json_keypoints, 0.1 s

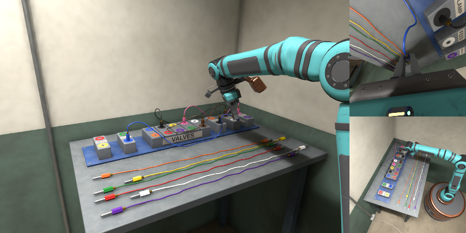R 715 -204 123, -18 -31 -93, 87 -48 -1, 14. Base. Camera 8 513 452, 82 -47 -32, -50 -87 0
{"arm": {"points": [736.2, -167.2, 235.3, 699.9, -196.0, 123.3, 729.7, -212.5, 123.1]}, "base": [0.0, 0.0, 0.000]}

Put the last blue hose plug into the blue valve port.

{"arm": {"points": [712.0, -134.2, 275.4, 689.7, -147.1, 157.8, 706.3, -158.5, 157.6]}, "base": [0.0, 0.1, 0.000]}
